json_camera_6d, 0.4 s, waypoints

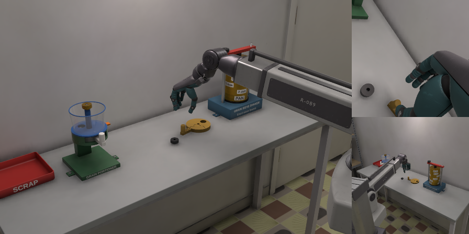R 27 -32 1536, 1 89 46, -88 -21 42, 42, tips 15 19 122, 21 76 123, 4 76 123, -13 76 120, -27 78 107. Camera 765, 0 -90 -44
{"arm": {"position": [0.027, -0.032, 1.536], "rotation": [-0.473, 0.404, -0.783, -0.881, -0.210, 0.424], "gripper": 0.042, "thumb": [0.015, 0.019, 0.122], "index": [0.021, 0.076, 0.123], "middle": [0.004, 0.076, 0.123], "ring": [-0.013, 0.076, 0.120], "little": [-0.027, 0.078, 0.107]}}

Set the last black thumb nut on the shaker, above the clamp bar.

{"arm": {"position": [0.002, 0.026, 1.530], "rotation": [-0.137, 0.449, -0.883, -0.991, -0.055, 0.125], "gripper": 0.042, "thumb": [0.015, 0.019, 0.122], "index": [0.021, 0.076, 0.123], "middle": [0.004, 0.076, 0.123], "ring": [-0.013, 0.076, 0.120], "little": [-0.027, 0.078, 0.107]}}
